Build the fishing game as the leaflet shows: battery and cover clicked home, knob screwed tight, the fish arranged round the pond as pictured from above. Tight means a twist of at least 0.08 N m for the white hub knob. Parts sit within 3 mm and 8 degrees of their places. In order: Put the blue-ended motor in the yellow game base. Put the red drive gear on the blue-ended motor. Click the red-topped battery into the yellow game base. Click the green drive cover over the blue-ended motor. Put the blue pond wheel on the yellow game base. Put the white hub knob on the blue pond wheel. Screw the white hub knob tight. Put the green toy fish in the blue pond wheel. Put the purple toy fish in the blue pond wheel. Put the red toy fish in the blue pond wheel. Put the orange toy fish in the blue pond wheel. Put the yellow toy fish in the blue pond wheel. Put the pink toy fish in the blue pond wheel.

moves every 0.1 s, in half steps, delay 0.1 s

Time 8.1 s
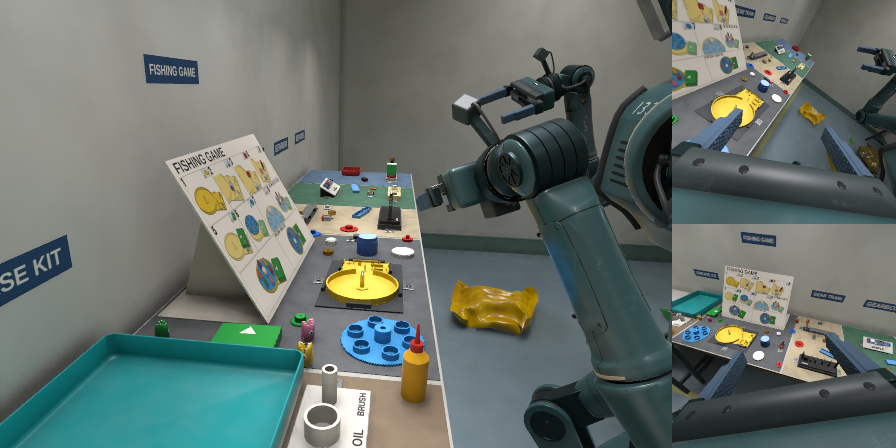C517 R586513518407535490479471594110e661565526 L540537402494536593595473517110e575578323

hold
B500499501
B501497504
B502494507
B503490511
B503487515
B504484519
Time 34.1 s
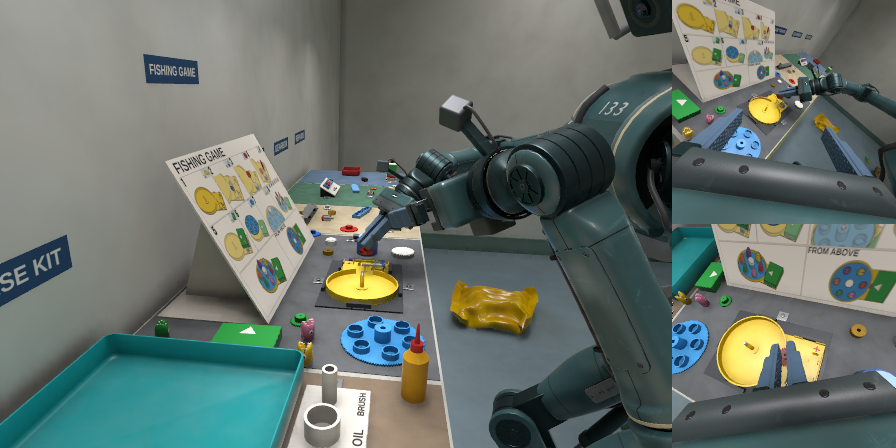C517 R509580457433569472461499592009e596542530 L528537385478536590590473533110e576579313

hold
hold
hold
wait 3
R502504501
R502508501500500497500
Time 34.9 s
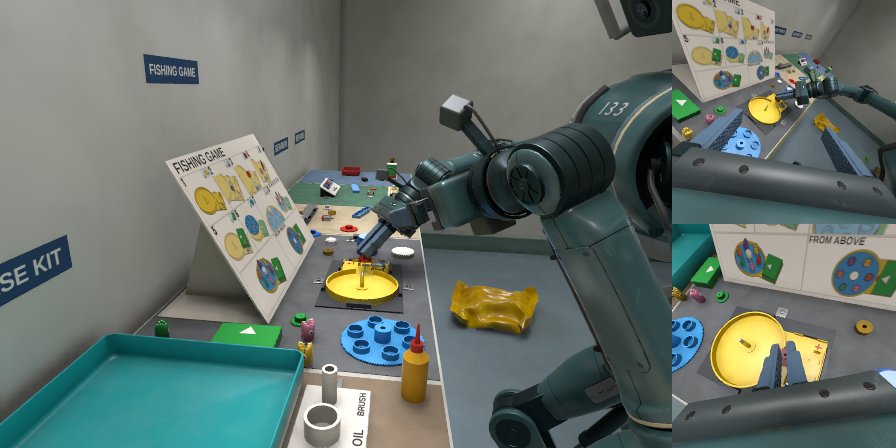C517 R509583457433569472461500592009e596544529 L528537385478536590590473533110e575579313

R502512501
R500510500
R500510500
R500510500
R500512500
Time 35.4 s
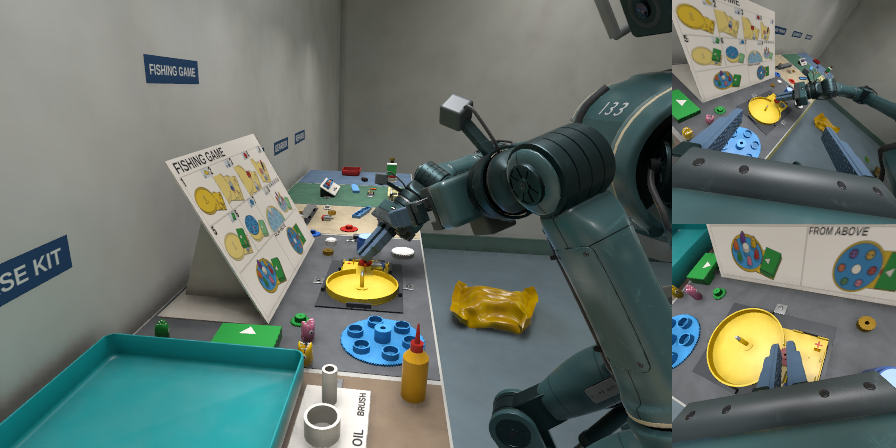C517 R509585458434569472461500592009e596545529 L528537385478536590590473533110e575579313

R502512501
R502510501
R499508502
R499508502
hold
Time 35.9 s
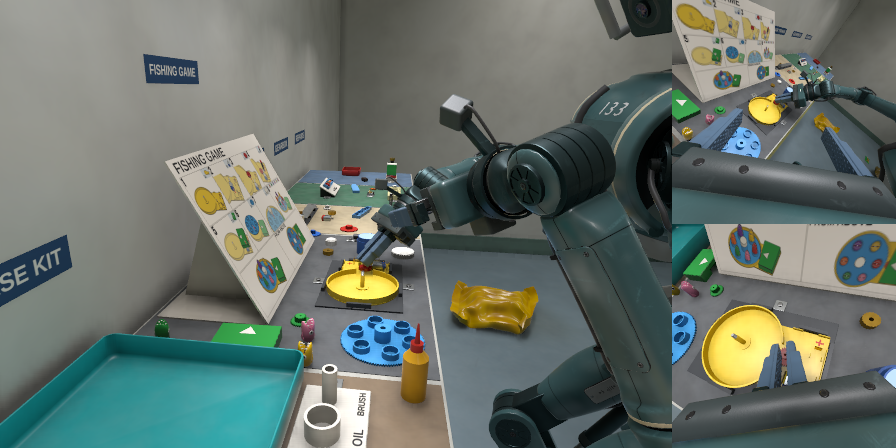C517 R509588458434569471461501592009e597547529 L528537385478536591590473533110e576579313

hold
hold
R502500501502500501510
R502500501502500501507
R500500500500500500500
hold
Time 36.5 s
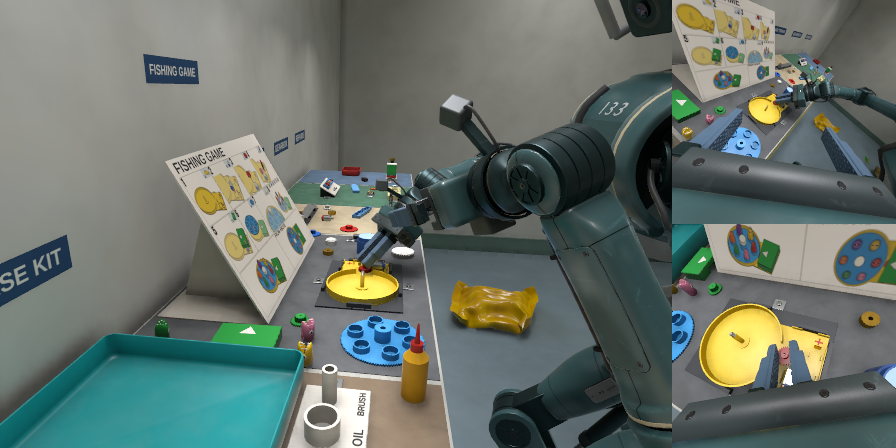C517 R510588458434569472461500592016e597547529 L528537385478536590590473533110e575579313

hold
R500498500
hold
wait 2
R500470500
R501442508501502496500
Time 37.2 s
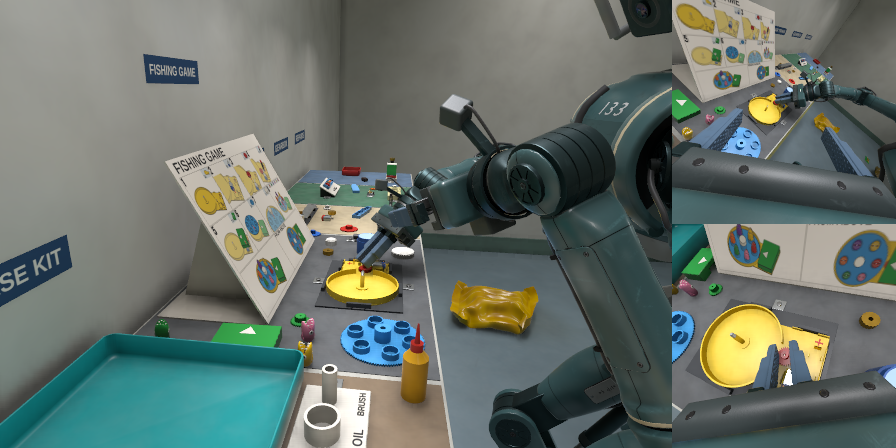C517 R510588458434569472461500592016e597547529 L528537385478536590590473533110e575579313

R502430540505510486500
R506440575511520473500
R510466606512526461500e499436517
R513492628512532451500
R515506635510534447500
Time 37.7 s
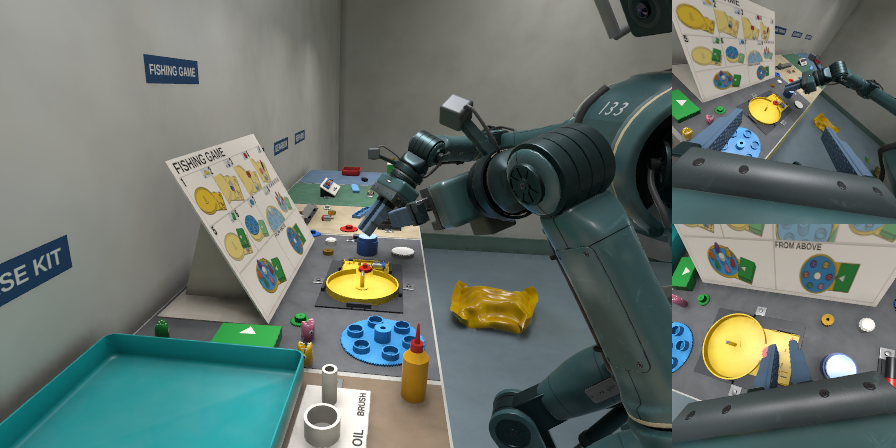C517 R511574472444581484472500596016e596535532 L528536385478536591590473533110e576579313

R516508633507536445500
R517510626504536445500
R516516613502534448500
R514524577500526460500
R510528543499518472500
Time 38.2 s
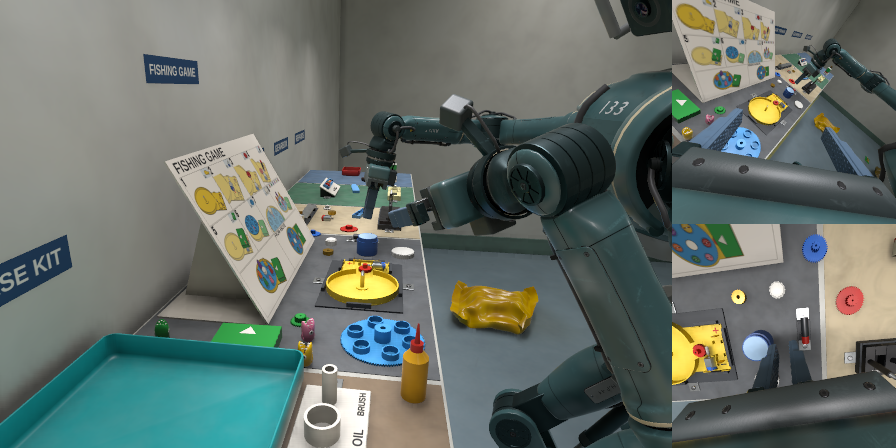C517 R515577505486599500504501600016e593527531 L528537385478536590590473533110e576578313

R505522516499510484500
hold
hold
hold
hold
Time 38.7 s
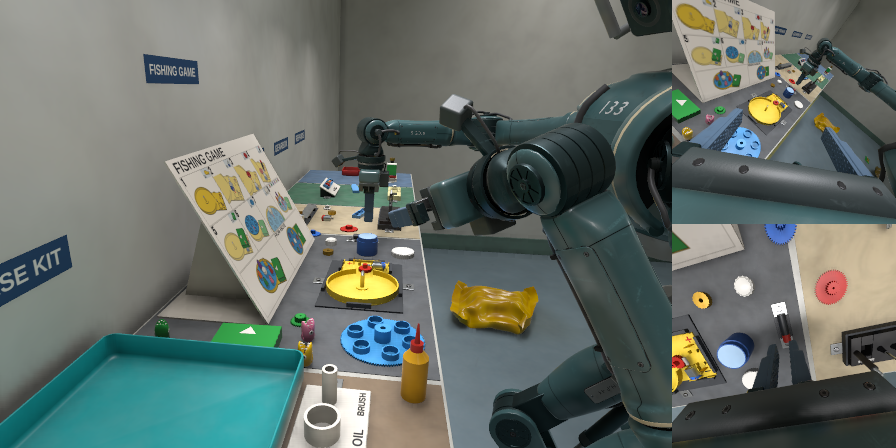C517 R516581511500600500513500599016e589528529 L528536385478536590590473533110e576578313

R498510503501500498516
R495522504
R492528504500498500500
R492528504500498500500
R492530504
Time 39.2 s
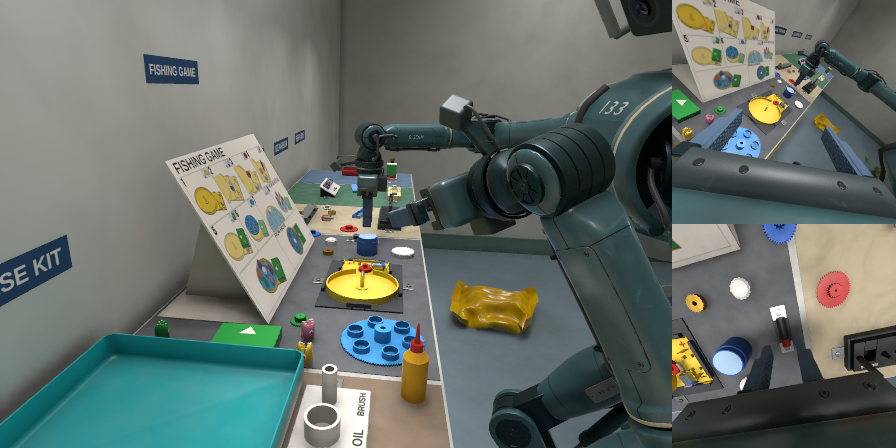C517 R515585511500600500512500599032e588529528 L528537385478536590590473533110e576578313

R493534502
R494536501
R494530501
R496520499
hold
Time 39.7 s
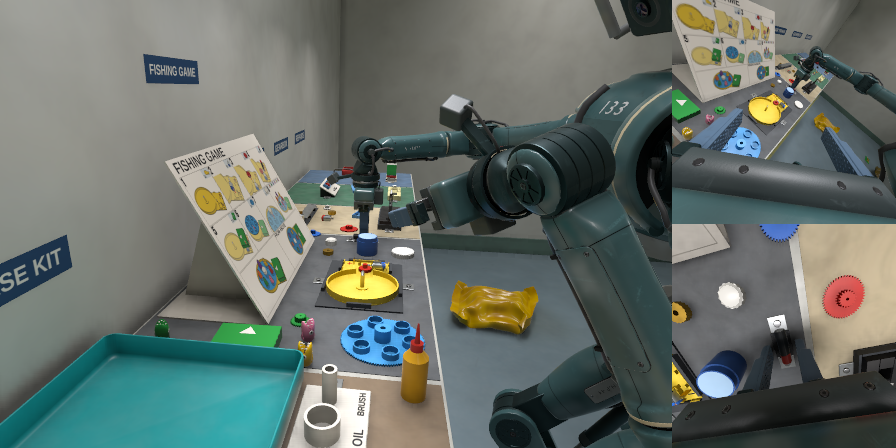C517 R513593512501600500512500599032e587533526 L528537385478536590590473533110e576578313

hold
hold
R500500503
R500502503
R500506500
R500508500500498500500
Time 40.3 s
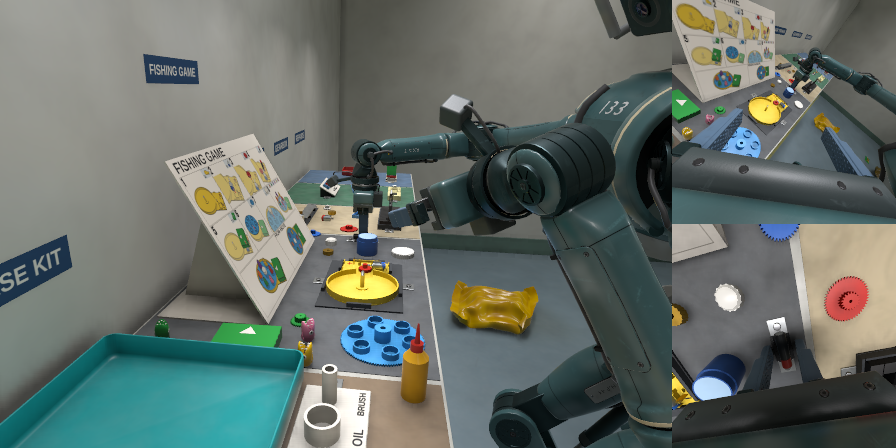C517 R513594512500600500512500599032e587533526 L528537385478536590590473533110e576578313

R500508500
R500508500
R500500500
hold
hold
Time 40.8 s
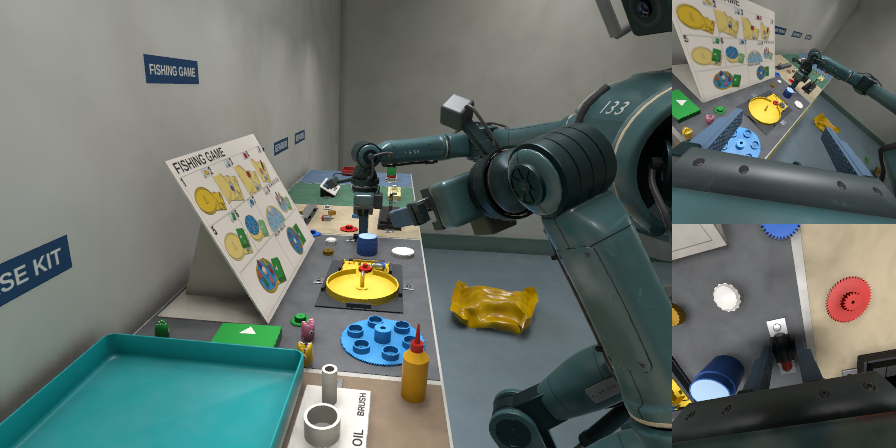C517 R513595512500600500511500599032e587534526 L528536385478536591590473533110e576578313

hold
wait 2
R500494500
R500488500
R500488500
hold
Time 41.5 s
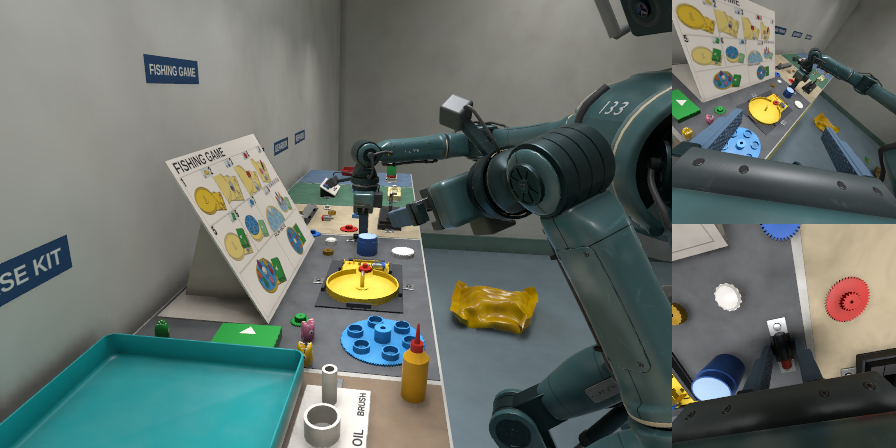C517 R513594512500600500511500599032e587533526 L528537385478536591590473533110e576578313

hold
hold
R500500500500500500475
hold
hold
hold
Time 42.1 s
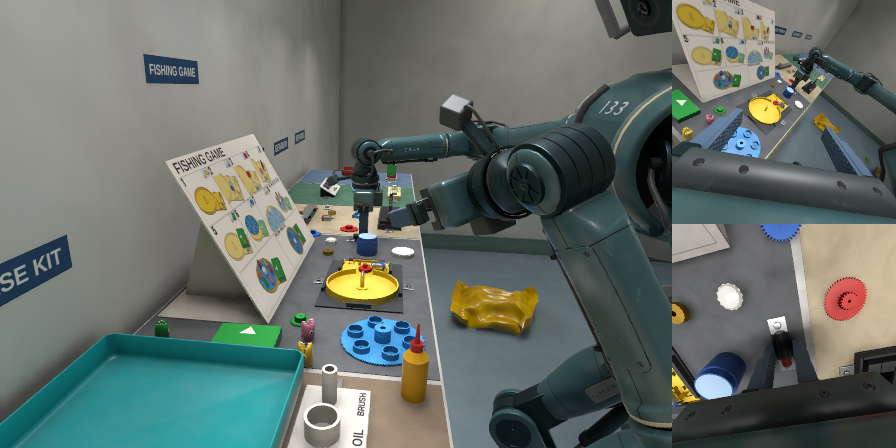C517 R513593512500600500511500599020e587533526 L528536385478536590590473533110e576578313

hold
hold
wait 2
R500472500
R500444497500494500500
R499426484499470502500
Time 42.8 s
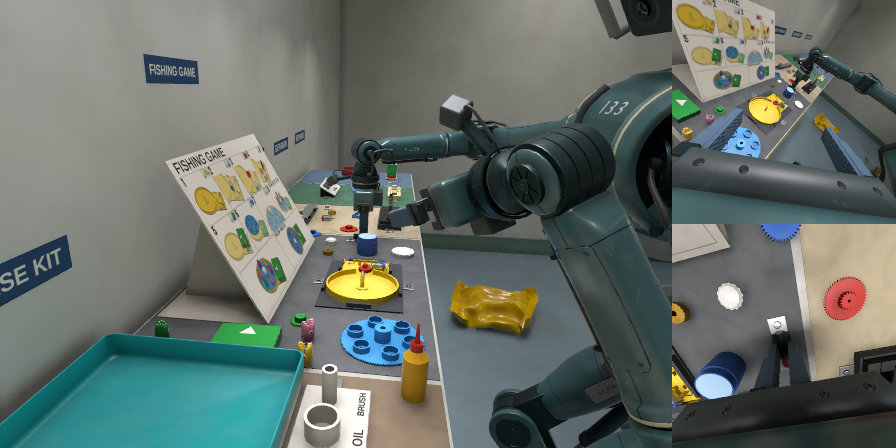C517 R513592512500600500511500599013e587532526 L528537385478536590590473533110e576578313

R501434473500446500500
R500452467500434500500
R500470464500430500500
R500484464500428500500
R500490464500426500500
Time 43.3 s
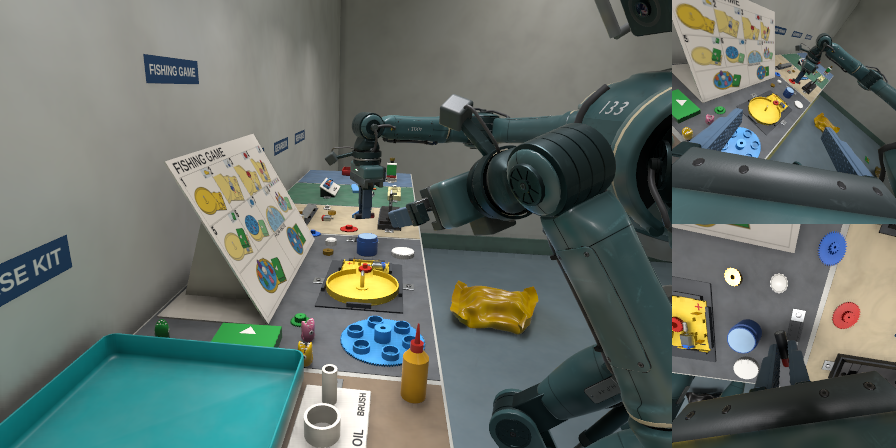C517 R513577505500600500461500592013e585525526 L528537385478536591590473533110e576578313

R500496464500426500500
R500498464500428500500
R500500464500428500500
R500500464500426500500
R500500464499426502500
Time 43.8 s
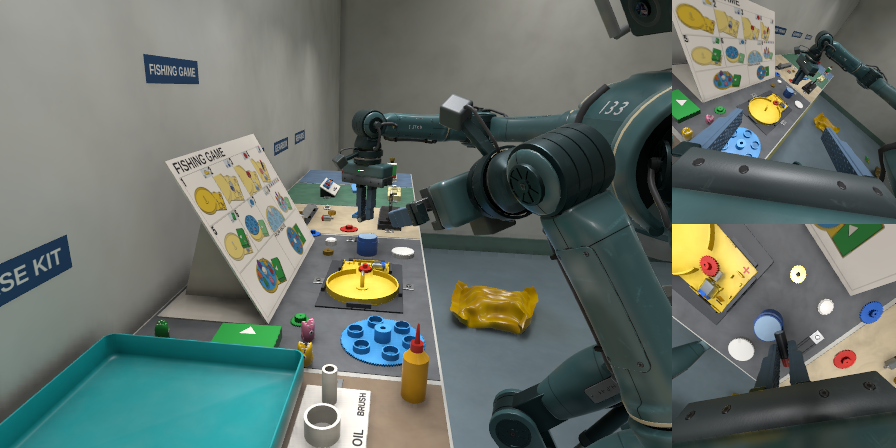C517 R513576496500600500416500554013e583525524 L528537385478536591590473533110e576578313

R500500464499426502500
R500500464500428500500
R500500464500428500500
R500500464500428500500
R500500464500426500500
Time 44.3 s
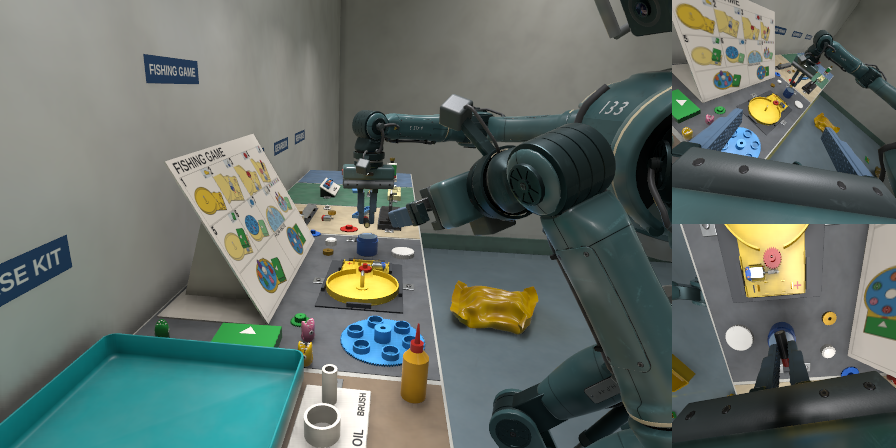C517 R513576487499600500400499491013e580525522 L528537385478536590590473533110e576578313

R500500464500426500500
R501500463500426500500
R500500464500426500500
R500500464500426500500
R500504464500426500500
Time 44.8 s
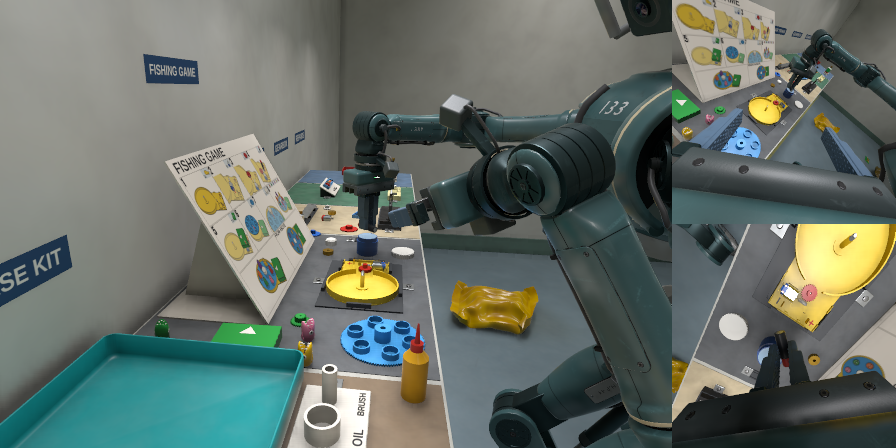C517 R513576478500600500427500431013e577525518 L528536385478536590590473533110e576578313

R500510464500428500500
R498524466500432500500
R499538472500440500500
R501550483500462500500
R500548493
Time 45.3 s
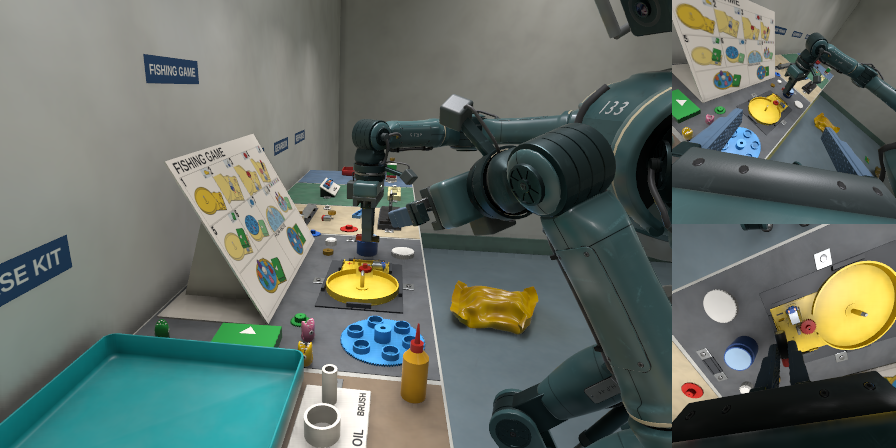C517 R513580469500600500481500402013e573526514 L528537385478536590590473533110e576578313

R498532499
hold
R500500500
hold
hold
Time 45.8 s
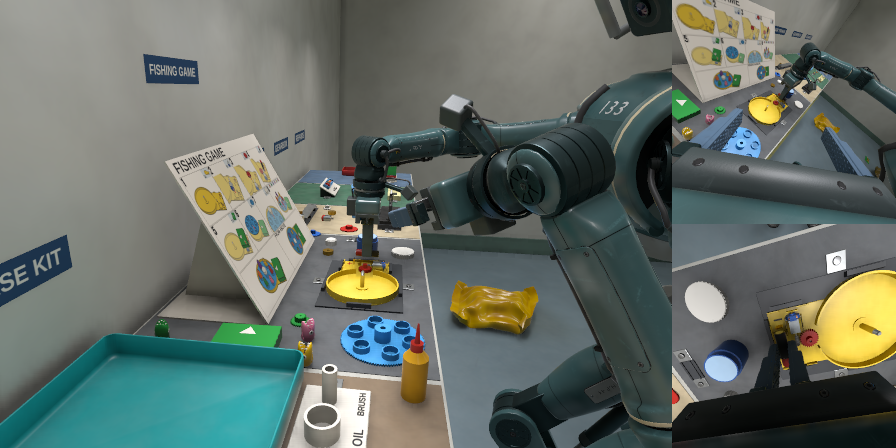C517 R513587468500600500487500401013e573529513 L528536385478536590590473533110e576578313

hold
R500502500500498500500
R499506502
R499510502
R500512500
R500512500
R500510500
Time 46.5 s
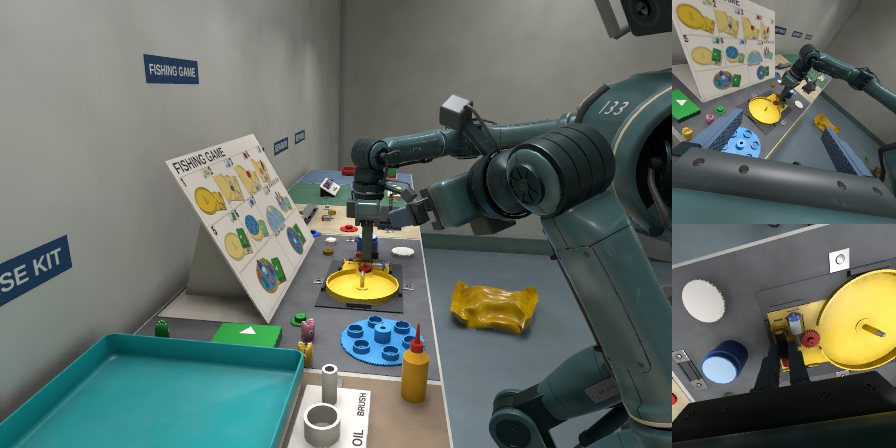C517 R513589468500600500488500401013e573530513 L528537385478536590590473533110e576578313

R500510500
R500510500
R500510500
R500500500
hold
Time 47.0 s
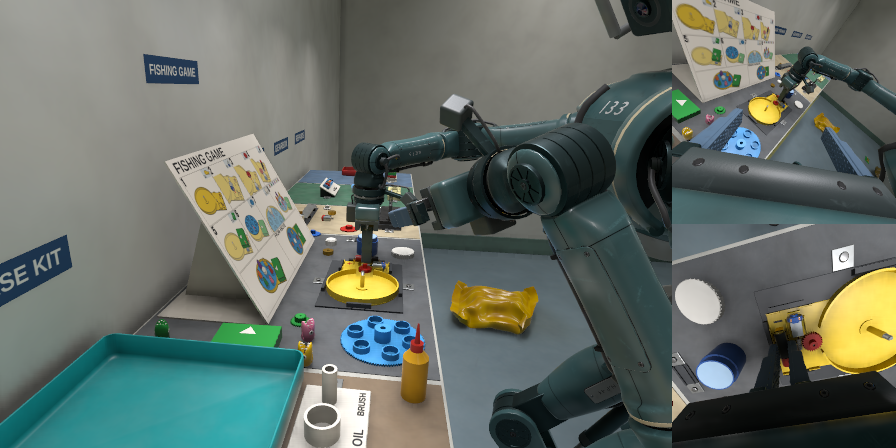C517 R512591468500600500488500401013e573531513 L528536385478536591590473533110e576578313

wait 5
R500502500
R500506500
R500512500
R500516500
R500520500
R500524500
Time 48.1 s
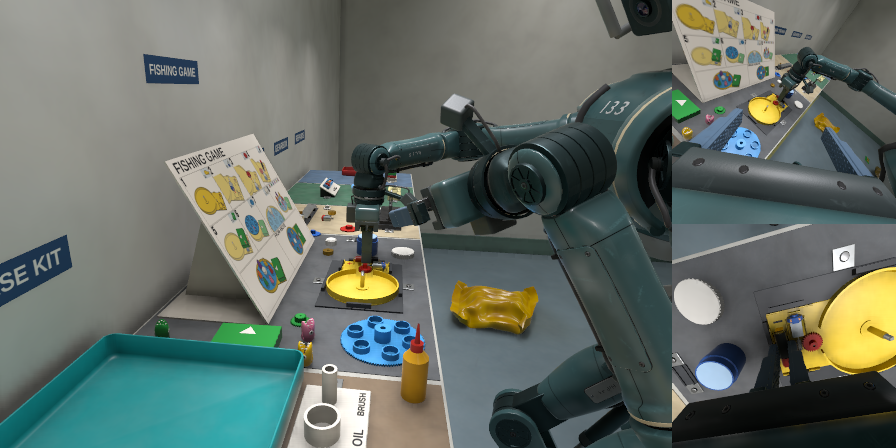C517 R512591468500600500488500401013e573531513 L528536385478536591591473533110e576578313

R500524500
R500528500
R500532500
R499502502
hold
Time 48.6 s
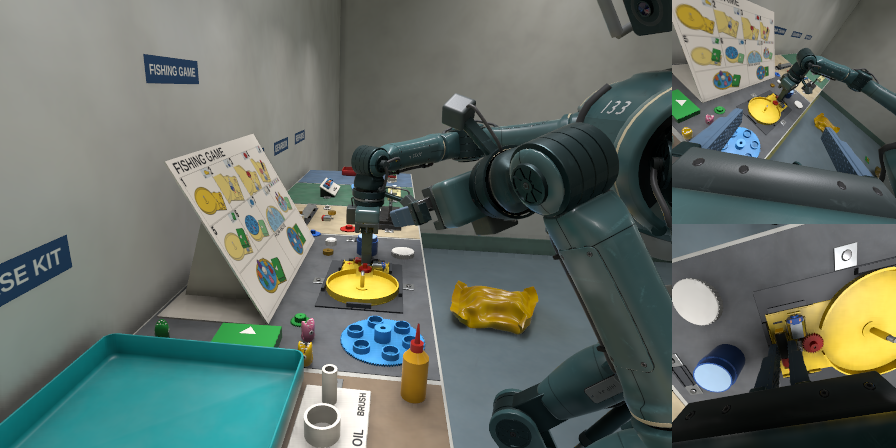C517 R512592468499600501488501401013e573532512 L528536385478536591591473533110e576578313

hold
hold
hold
hold
R501502498500500500510
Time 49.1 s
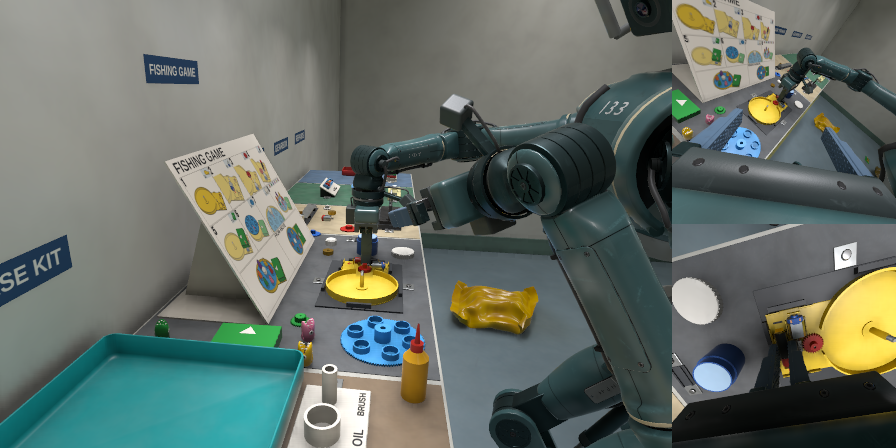C517 R512592468500600500488500401013e573532513 L528536385478536590590473533110e576578313

R501502498500500500504
hold
hold
R501502498
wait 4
R501474498498502499500 L470502503491492498460
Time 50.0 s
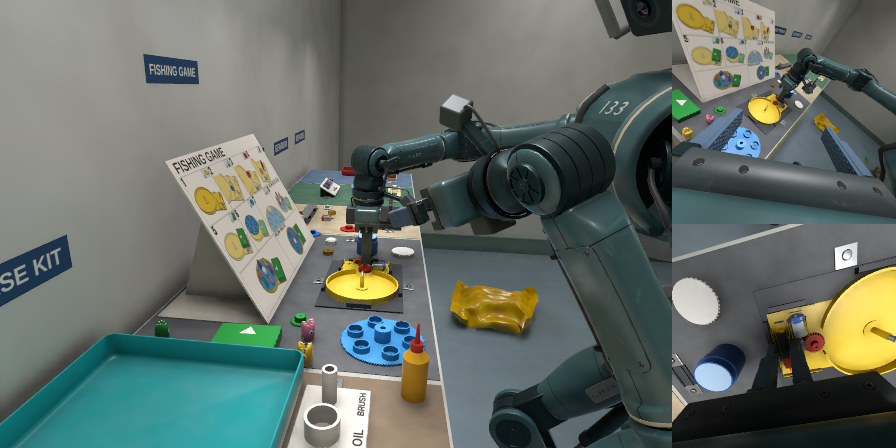C517 R512592468500600500488500401017e573532513 L528536385478536590590473533110e576578313

R503446502500508497500 L439506504478484496500
R505432514498528493500 L410510506468478493500
R512438524495550486500 L393512509463472489500
R512452527495556484500 L396518508464472488500
R509464524494552485500 L404522507467472487500e421398485
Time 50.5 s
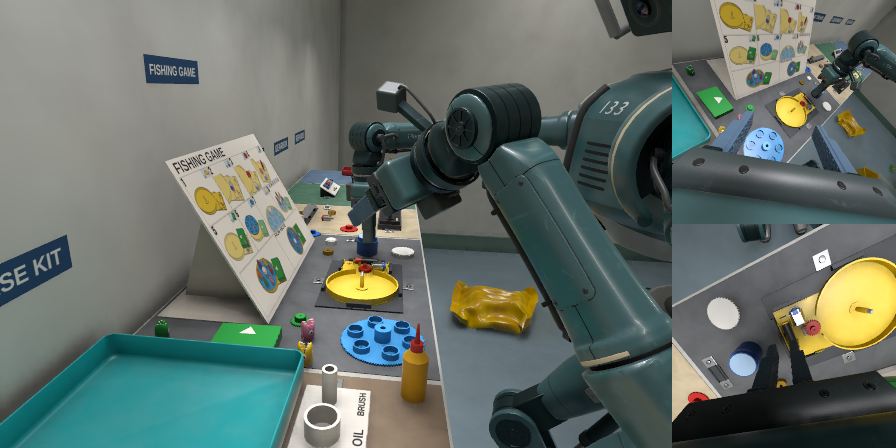C517 R514579472506600497464500407017e573526514 L508539387467558574582478553078e561562303

R510472520493550487500 L411524505468472486500e417436522
R510474523490552487500 L411530508468470483500e412472556
R510474523490552487500 L412536513469470481500e413488577
R509468524487558487500 L408546518468468476500e415494594
R508464526486564489500 L405556518467464470500
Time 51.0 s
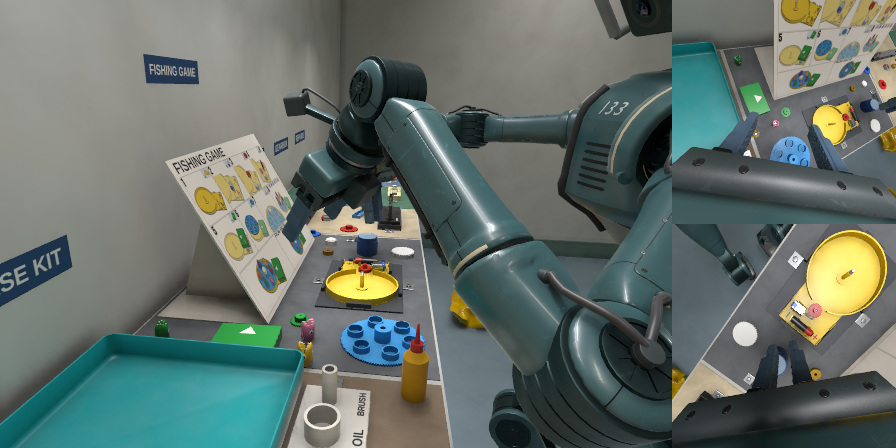C517 R517571477514598484425500434017e576524518 L485547389463581545562486577070e539547311

R508464529483566489500 L414570517467460464500
R507464528482566491500 L428584515466456462500e442472592
R507462528480570493500 L450596510469456458500e458474578
R505462529480570497500 L472600504475458461500e472486567
R503462530480568500500 L492590501483466467500e483496552
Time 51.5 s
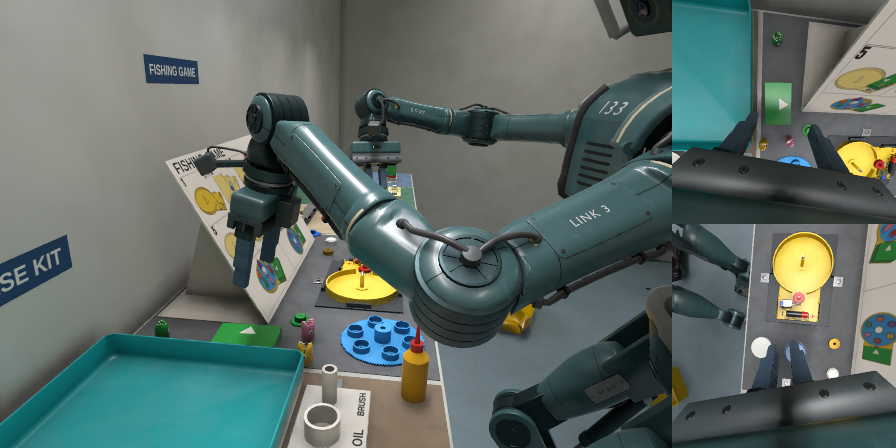C517 R518561485504592462401500489017e585524527 L466568392485598509526495596070e523542335

R503462530482568501500 L500568500488474476500e490496533
R501458531480570503500 L503542500494484485500e497500518
R502460534481570505500
R500460536483570509500 L503504500
R499462537483568512500
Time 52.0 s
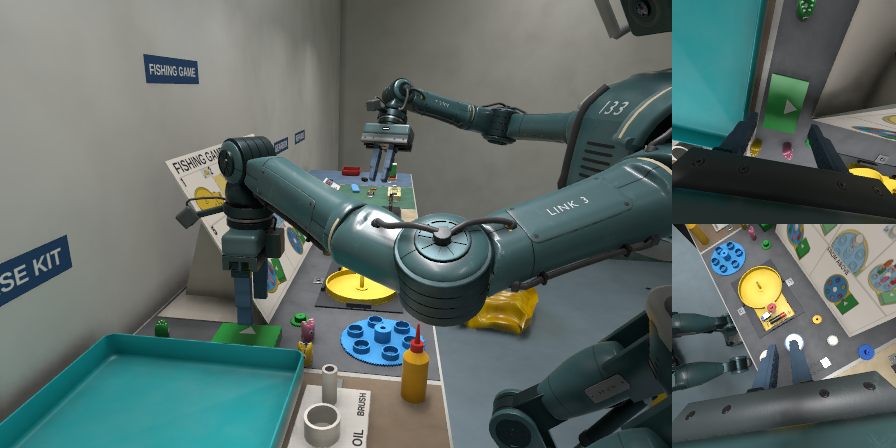C517 R519551493474584453413500549017e602524537 L466580392500600500510500600070e520542343

R498462539485568513500
R500460540486570515500
R500460540488568516500
R502462540491564516500 L500500500
R502470534495552514500
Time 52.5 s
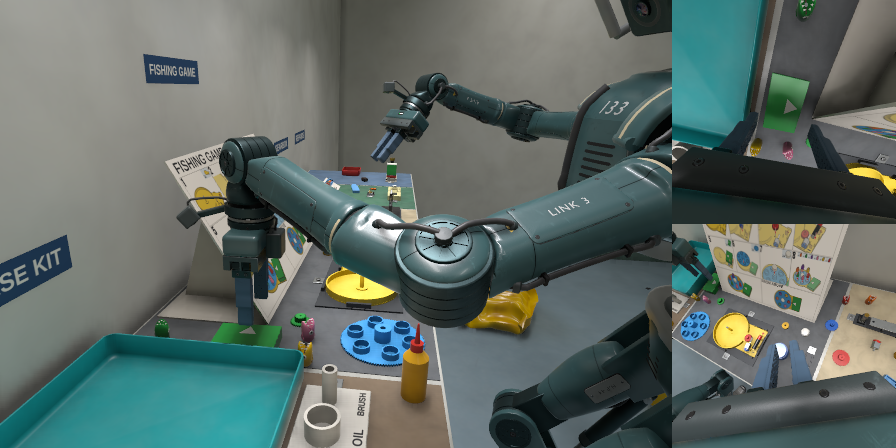C517 R519541503438573471457500590017e620522543 L466580392500600500510500600070e520542343

R501478526497540510500
R501488516498524506500
R500494507498510503500
hold
hold
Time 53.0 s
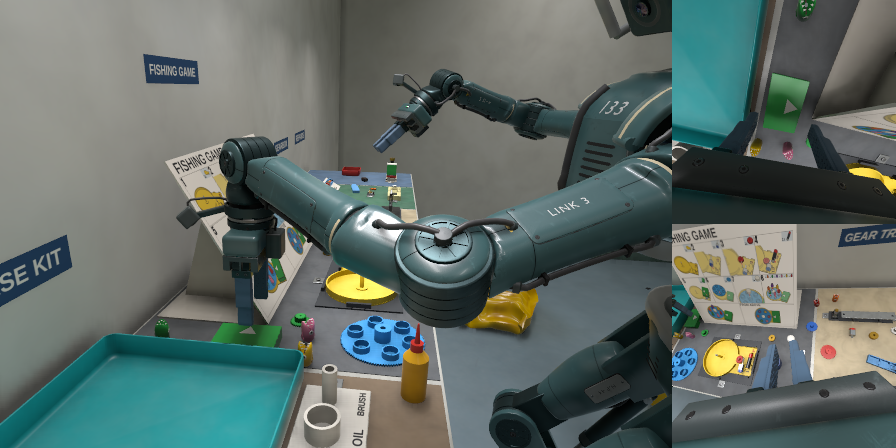C517 R519536508428568486481501598017e625521543 L466580392500600500510500600070e520542343

hold
L496520499
L491538498
L488548499
L490544500
L492540501
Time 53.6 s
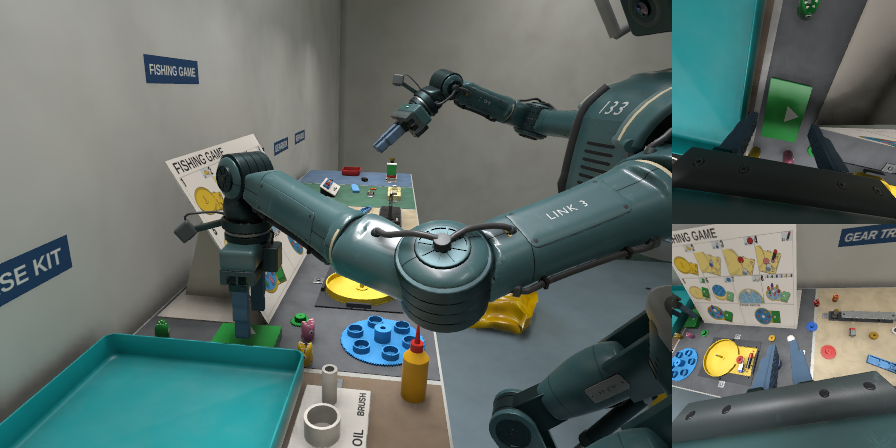C517 R519536508428568486481501598017e625521543 L465586392500600500510500600070e521544344

L493532500
L494518501
L498506499500498500500
hold
hold
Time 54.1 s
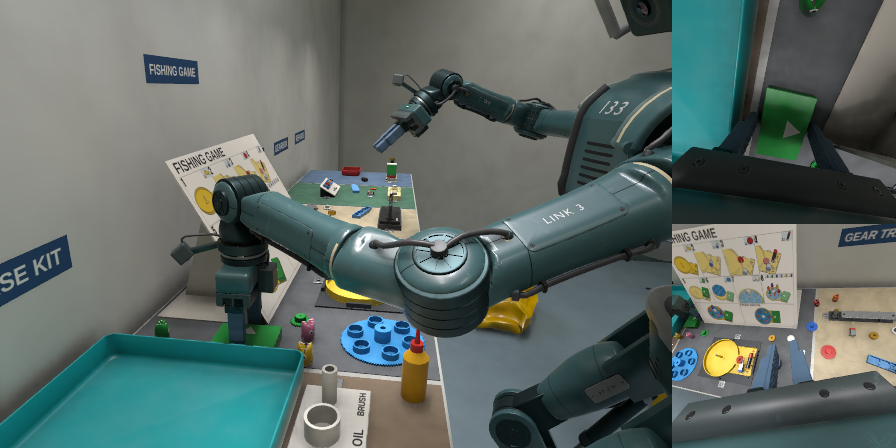C517 R519536508428568486481501598017e625521543 L463593392500600500510500600070e521546345

L500500500500500500478
hold
hold
hold
hold
